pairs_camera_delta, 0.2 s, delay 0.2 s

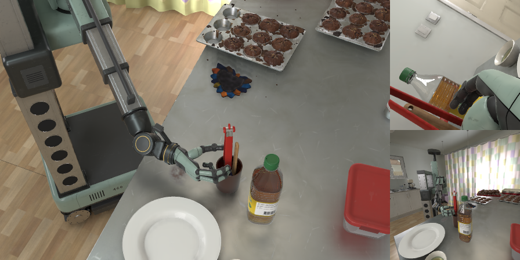R 78 80 1288, 98 -21 3, 19 80 -57, 56, tips 15 11 124, 24 81 125, 6 83 125, -10 40 66. Camera 2045, -1 -61 -79

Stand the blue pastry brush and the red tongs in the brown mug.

position x=-49 y=-1 z=-16 grip=+12 thumb thumb_x=+0 thumb_y=-6 thumb_z=+0 index index_x=+0 index_y=+7 index_z=+0 middle middle_x=+0 middle_y=+6 middle_z=+0 ring ring_x=+0 ring_y=+0 ring_z=+0
